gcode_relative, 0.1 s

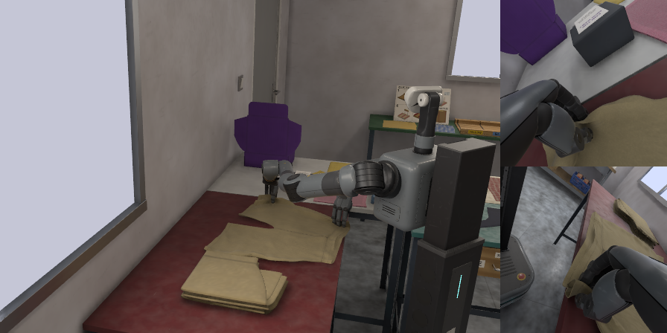R 393 0 17, 0 2 -100, -49 87 1, 2, tips 17 41 121, 25 59 123, 6 59 124, -13 56 121. L 750 110 15, 0 -1 -100, -79 61 -1, 1, tips 17 -39 121, 24 -55 124, 6 -57 123, -13 -54 121. Base. Camera -1009 1418 911, 79 -53 -32, -55 -84 3

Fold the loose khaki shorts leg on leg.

T1 G91 G1 X0.0 Y0.0 Z0.0 A0.0 B0.0 C0.0 S0.0
T1 M100 (ring) 0.1 -1.1 0.2
T2 G91 G1 X0.0 Y0.0 Z0.0 A0.0 B0.0 C0.0 S0.0
T2 M100 (index) 0.0 1.9 -0.8
T2 M100 (ring) 0.0 1.4 0.0
